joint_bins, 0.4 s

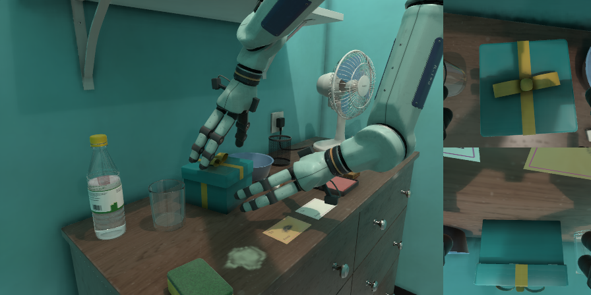R joints -16 50 -10 124 21 -59 -87, 705 -90 56, 85 17 -50, -18 98 4, 150, tips 0 -87 177, 15 85 178, -15 85 178. L joints -29 65 -7 52 -48 67 122, 803 -48 148, 37 7 -93, 20 -98 1, 152, tips 0 92 177, 15 -90 178, -15 -90 178. Torso joints 478. Camera 315 438 334, 69 -68 -26, -71 -71 -2

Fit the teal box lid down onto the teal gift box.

131 105 125 157 122 120 131 249 128 129 128 128 128 128 128 128 128 129 82 130 199 121 101 152 255 128 128 128 128 128 128 128 128 128 128
